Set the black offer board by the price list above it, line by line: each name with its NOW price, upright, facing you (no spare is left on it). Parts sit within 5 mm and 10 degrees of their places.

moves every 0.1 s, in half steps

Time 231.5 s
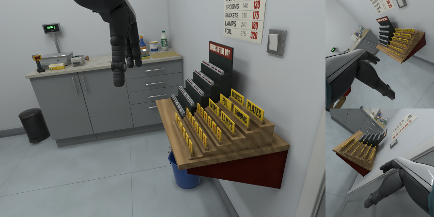C525 R587527332500600500508500600096t515488623i521606624m504606625e611529262 L483518337500600500492500400096t515512623i521394624m504394625e420504290

hold
hold
B501501499
B503505496
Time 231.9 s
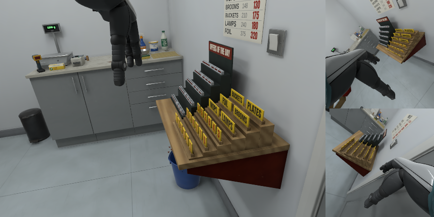C525 R587526332500600500509500600096t515488623i521606624m504606625e611529263 L483517338500600500491500400096t515512623i521394624m504394625e420504290

B505511492
B509518488
B513525484
B516531480
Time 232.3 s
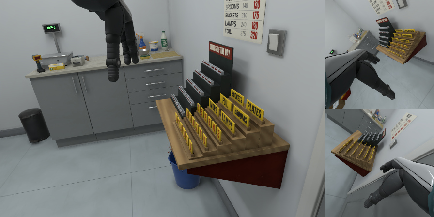C525 R583526334500600500513500599096t515488623i521606624m504606625e605529264 L479517344500600500487500401096t515512623i521394624m504394625e416504298

B518536476
B521540472
B524545468
B527549466
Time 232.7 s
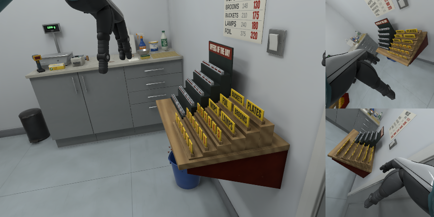C525 R575526339500600500521500598096t515488623i521606624m504606625e592529267 L473517359500600500478500402096t515512623i521394624m504394625e406504317

B529553463
B530556461
B531559459
B533560458
